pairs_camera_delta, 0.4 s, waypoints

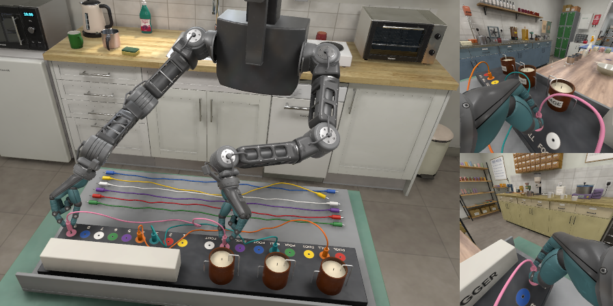R -468 199 1069, 12 99 5, -97 13 -21, 2, tips 15 34 124, 16 58 125, 7 45 63, -10 43 56. L -12 237 1049, -37 92 10, -81 -37 46, 2, tips 15 -35 124, 16 -59 125, 7 -45 62, -10 -43 55. Base. Camera 899, 3 -81 -59

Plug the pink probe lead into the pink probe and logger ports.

R: position x=-1 y=+5 z=+4 rotation rx=+0.0 ry=+0.0 rz=+0.1 grip=-2 thumb thumb_x=+1 thumb_y=+10 thumb_z=-3 index index_x=+1 index_y=-9 index_z=-3 middle middle_x=+0 middle_y=+0 middle_z=+0 ring ring_x=+0 ring_y=+0 ring_z=+0 | L: position x=+0 y=+5 z=+3 rotation rx=+0.0 ry=+0.0 rz=-0.1 grip=-2 thumb thumb_x=+1 thumb_y=-8 thumb_z=-2 index index_x=+1 index_y=+8 index_z=-2 middle middle_x=+0 middle_y=+0 middle_z=+1 ring ring_x=+0 ring_y=+0 ring_z=+0 | base forward=+0 left=+0 turn_left=+0.0
